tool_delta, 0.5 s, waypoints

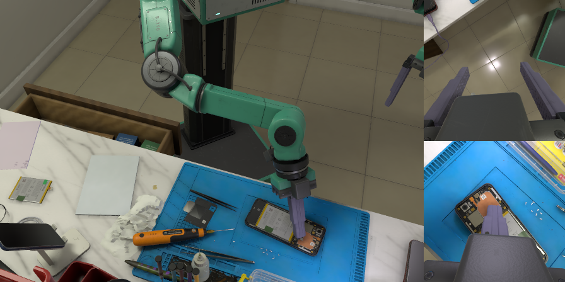R 185 755 377, 18 85 -50, -94 0 -33, 0. L 418 592 571, -10 99 -10, -72 -1 69, 80. Camera 786, 0 77 64, 100 0 0

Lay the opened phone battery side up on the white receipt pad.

R492508488520498467578 L500501499500500500500
